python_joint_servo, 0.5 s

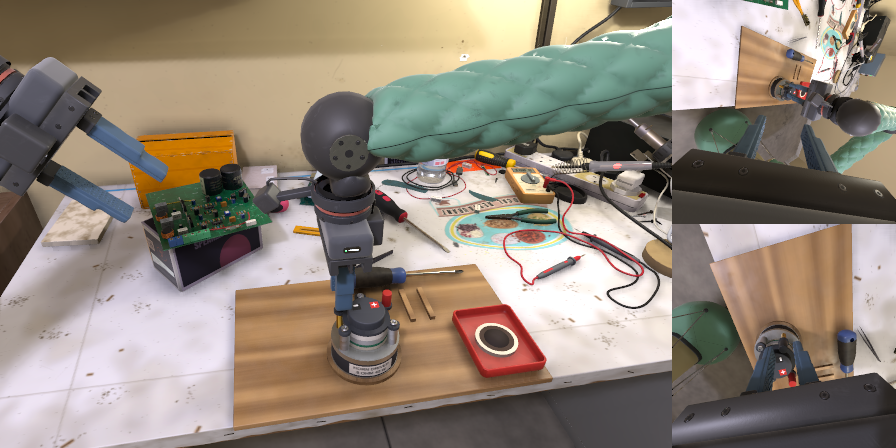R joints 116 44 -112 114 105 -79 -4, 703 -164 872, 0 0 -100, 93 -37 0, 26. L joints 104 38 -89 92 -41 74 31, 775 31 1041, -26 -66 -71, -25 -66 71, 50. Torso joints 453. Camera 342 65 1261, 71 -43 -56, -52 -86 1
right.servo_j([2.023, 0.768, -1.963, 1.983, 1.835, -1.380, -0.065])
right.gripper.move(0.026)
left.servo_j([1.816, 0.671, -1.555, 1.612, -0.720, 1.289, 0.544])
left.gripper.move(0.050)
torso.move(0.453)

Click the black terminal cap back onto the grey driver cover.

right.servo_j([2.104, 0.825, -1.942, 1.995, 1.903, -1.454, -0.107])
right.gripper.move(0.066)
left.servo_j([1.817, 0.671, -1.555, 1.612, -0.719, 1.290, 0.545])
torso.move(0.452)
